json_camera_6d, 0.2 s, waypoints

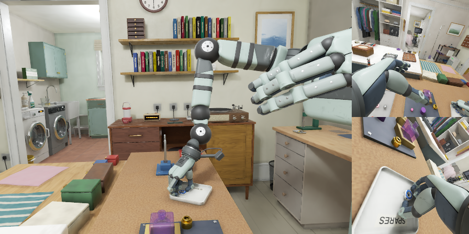R 17 242 672, 1 99 14, -78 10 -62, 21, tips 13 16 91, 14 62 91, 5 36 63, -8 34 55. L 133 -32 253, -41 37 83, 89 -4 46, 81, tips 13 10 103, 18 -89 104, 3 -89 105, -11 -90 102. Base. Camera 338, -2 -99 -14
{"right": {"position": [0.017, 0.242, 0.672], "rotation": [0.628, 0.101, -0.772, -0.778, 0.096, -0.621], "gripper": 0.021, "thumb": [0.013, 0.016, 0.091], "index": [0.014, 0.062, 0.091], "middle": [0.005, 0.036, 0.063], "ring": [-0.008, 0.034, 0.055]}, "left": {"position": [0.133, -0.032, 0.253], "rotation": [-0.209, -0.927, 0.312, 0.886, -0.045, 0.461], "gripper": 0.081, "thumb": [0.013, 0.010, 0.103], "index": [0.018, -0.089, 0.104], "middle": [0.003, -0.089, 0.105], "ring": [-0.011, -0.090, 0.102]}, "base": [0.000, 0.000, 0.000]}

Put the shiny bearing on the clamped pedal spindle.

{"right": {"position": [0.018, 0.243, 0.673], "rotation": [0.628, 0.102, -0.772, -0.778, 0.098, -0.620], "gripper": 0.021, "thumb": [0.014, 0.017, 0.090], "index": [0.013, 0.063, 0.092], "middle": [0.005, 0.036, 0.063], "ring": [-0.008, 0.034, 0.055]}, "left": {"position": [0.133, -0.032, 0.253], "rotation": [-0.208, -0.927, 0.313, 0.886, -0.044, 0.461], "gripper": 0.081, "thumb": [0.013, 0.010, 0.103], "index": [0.018, -0.089, 0.104], "middle": [0.003, -0.089, 0.105], "ring": [-0.011, -0.090, 0.102]}, "base": [0.000, 0.000, 0.000]}
